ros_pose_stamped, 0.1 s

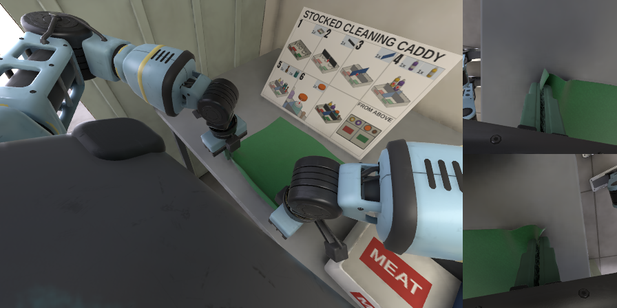R 360 22 833, 10 -2 -100, -98 18 -10, 3. L 413 258 833, 11 -2 -99, 97 -21 11, 2. Base. Head 40 54. Camera 176 47 1279, 45 38 -81, 65 -76 0
right_pose: {position: {x: 0.3596, y: 0.0218, z: 0.8331}, orientation: {x: -0.638, y: 0.768, z: -0.040, w: 0.030}}
right_gripper: {position: 0.0026}
left_pose: {position: {x: 0.4130, y: 0.2579, z: 0.8332}, orientation: {x: 0.776, y: 0.628, z: 0.036, w: 0.042}}
left_gripper: {position: 0.0025}
base: {forward: 0.0000, left: 0.0000, turn_left: 0.000}
head: {pan: 0.701, tilt: 0.950}

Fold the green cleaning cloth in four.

right_pose: {position: {x: 0.3491, y: 0.0234, z: 0.8391}, orientation: {x: -0.637, y: 0.769, z: -0.042, w: 0.030}}
right_gripper: {position: 0.0015}
left_pose: {position: {x: 0.4018, y: 0.2602, z: 0.8402}, orientation: {x: 0.776, y: 0.628, z: 0.037, w: 0.043}}
left_gripper: {position: 0.0000}
base: {forward: 0.0001, left: 0.0000, turn_left: 0.000}
